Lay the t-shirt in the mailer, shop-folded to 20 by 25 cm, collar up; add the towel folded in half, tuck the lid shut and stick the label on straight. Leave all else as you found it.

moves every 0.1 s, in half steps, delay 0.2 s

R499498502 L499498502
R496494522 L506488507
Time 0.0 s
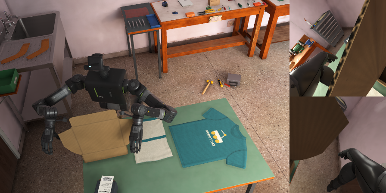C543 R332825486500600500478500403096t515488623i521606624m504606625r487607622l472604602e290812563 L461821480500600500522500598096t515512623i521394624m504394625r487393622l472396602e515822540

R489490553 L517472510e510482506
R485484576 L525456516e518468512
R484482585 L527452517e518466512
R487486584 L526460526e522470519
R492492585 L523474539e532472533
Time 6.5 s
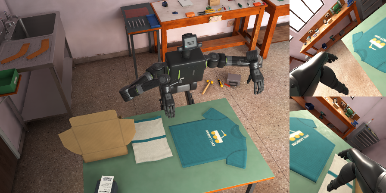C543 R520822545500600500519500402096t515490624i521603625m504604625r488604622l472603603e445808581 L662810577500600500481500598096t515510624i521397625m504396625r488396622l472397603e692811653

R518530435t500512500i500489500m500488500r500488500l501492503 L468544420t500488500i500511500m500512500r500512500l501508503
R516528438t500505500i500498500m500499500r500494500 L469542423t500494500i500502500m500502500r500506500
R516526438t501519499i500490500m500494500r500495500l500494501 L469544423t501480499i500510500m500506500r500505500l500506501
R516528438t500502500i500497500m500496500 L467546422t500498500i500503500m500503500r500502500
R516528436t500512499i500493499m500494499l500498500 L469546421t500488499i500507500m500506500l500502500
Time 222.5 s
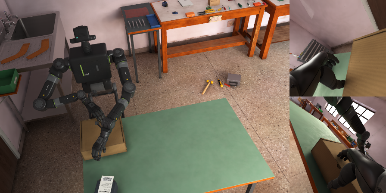C543 R389855568527591469568459439090t515495624i521599625m504600625r487600621l472599605e282822579 L399854485500598478561517577061t515491625i521415626m504415625r487415621l472413609e448803583

hold
R501490502t500506500i500494500m500495500r500494500l500496502 L501490502t500497500i500504500m500505500r500505500l500505500
R502474499t500512500i500489500m500489500r500489500l501491504 L502472499t500492500i500510500m500511500r500511500l500511500
R501456498t500513500i500487500m500488500r500487500l501490504e506474482 L503456497t500490500i500511500m500512500r500511500l500511500
R501448498t500503500i500498500m500499500r500494500l500495502e506470478 L501450496t499491500i500505500m500505500r500505500l500504500
R502448499t500516499i500491500m500496499r500495500l500496501e507470480 L501452496t500497500i500504500m500503500r500503500l500502500
R502450499t500503500i500497500m500495500r500498500e507476481 L501452496
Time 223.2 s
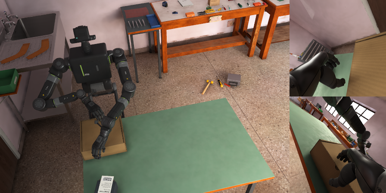C543 R389849567527591469568459439067t515506624i521587625m504589625r487588621l473590609e282818576 L399848484500598478561517577042t515483625i521425626m504426625r487426621l473424609e448800583

R496450493t500512500i500493500m500495500l500498500e498470484 L503454497499504496500t500493498i500506499m500504499r500501500
R483456484500498500500t500495500i500501500 L506462498496514486500t500498500i500501500m500501500
R472458474m500499500 L506466498492524479500t500499500i500499500
R467460470499496498500 L506468498491528473500
R467458470499496498500 L508468500491528473500m500499500
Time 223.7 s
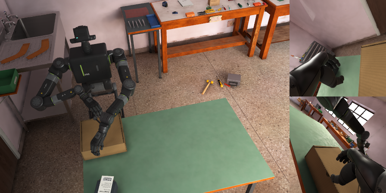C543 R387838565527591470568459439055t515514624i521583625m504585625r487585621l473587609e279810573 L400838483504597476567515573033t515477624i521430625m504429625r487427621l473425609e448794581

R467460471502496499500 L510470499493528473500
R469460471502496499500 L510468499493528475500
R469462469500496500500 L508470500493528475500
R467460470 L510468499491528475500
R467460471500496500500 L510470499491528475500
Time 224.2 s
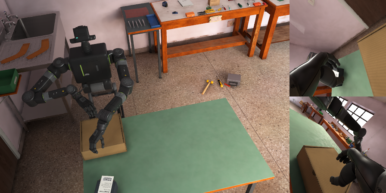C543 R379828557529591471570459441060t515509624i521584625m504584625r487585621l473587609e268800577 L402831482519592467584502554035t515478625i521428625m504428625r487427621l473425609e445788580

R469464475 L510472499491528473500
R471474483499496498500e466468526 L507482502493528473500
R470482489e468474527 L507490502493530473500
R471486491502498499500 L506494500491530473500
R471486491502498499500 L506494500491528473500
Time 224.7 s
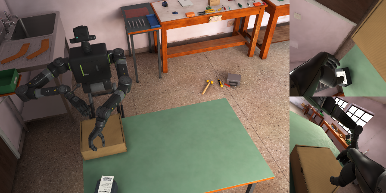C543 R371821551531591472571458444060t515509624i521584625m504584625r487585621l473587609e259791583 L405825481529584454594485532035t515478625i521428625m504428625r487427621l473425609e443784579

R471486491500496500500 L507494502491528473500
R469484494500496500500 L509494502493530473500
R469484494500496500500 L509494502493530473500
R471486493 L506492500491530473500
R471486491500498500500 L506494500490528472500
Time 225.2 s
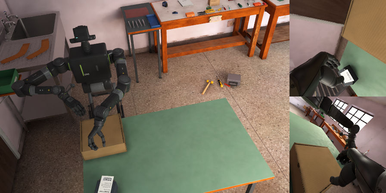C543 R363817548532591473573459445060t515509624i521584625m504584625r487585621l473587609e252787590 L406824480534573440593465510035t515478625i521428625m504428625r487427621l473425609e442783579

R471486493500498500500 L508494500490528472500
R471484491500496500500 L509494502491530473500
R471486491500496500500 L509492502491530473500e509490502
R471486493 L511494501493530473500
R471486493502498499500 L510494499493528473500
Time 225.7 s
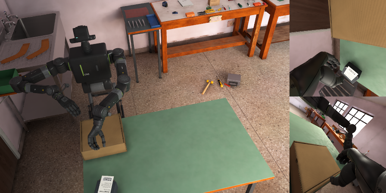C543 R355814546533591474574458447060t515509624i521584625m504584625r487585621l473587609e247783597 L408822479532559426582444491035t515478625i521428625m504428625r487427621l473425609e443782579

R469484492502496499500 L510494499493528473500
R471484493 L508492500491530473500
R471486493500496500500 L508494500491530473500
R471486493 L511494501491530473500
R471486493499498498500 L513492501491530473500
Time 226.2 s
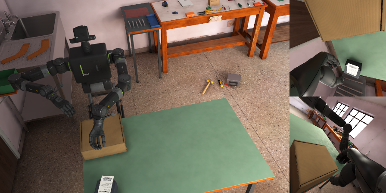C543 R348811544534591476575459449060t515509624i521584625m504584625r487585621l473587609e244782603 L409821478526548416564427478035t515478625i521428625m504428625r487427621l473425609e444781579

R471484491499498498500 L510492499493528473500
R471484493500496500500 L508494500493528473500
R471486491 L510494499491530473500
R471486493500496500500 L512494499491530473500
R471486493 L512492499491530473500
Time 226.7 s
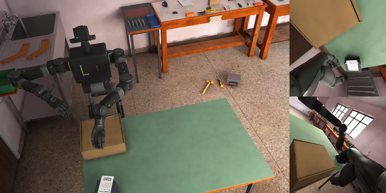C543 R340808541535591476576458451060t515509624i521584625m504584625r487585621l473587609e241781608 L410819477513537408539413471035t515478625i521428625m504428625r487427621l473425609e447780580

R471486493502496499500 L510492499493528473500
R471486493 L512492499492528471500e509488504
R471486491500498500500 L512494497490530472500
R476488494500498500500 L510494497492524477500
R487492499 L504496501497514488500
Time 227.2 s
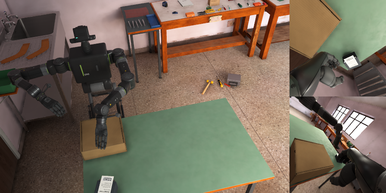C543 R332805539536591478577458452060t515509624i521584625m504584625r487585621l473587609e239780613 L413818475495528404506404472035t515478625i521428625m504428625r487427621l473425609e452778581

hold
L503496503
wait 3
R503496503
R505496505
hold
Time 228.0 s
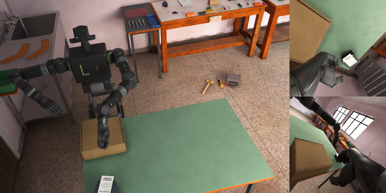C543 R329804538536591479578458453060t515509624i521584625m504584625r487585621l473587609e239780614 L413817475489526404497404474035t515478625i521428625m504428625r487427621l473425609e452778581

hold
hold
B503500500
B513500500
B526500500
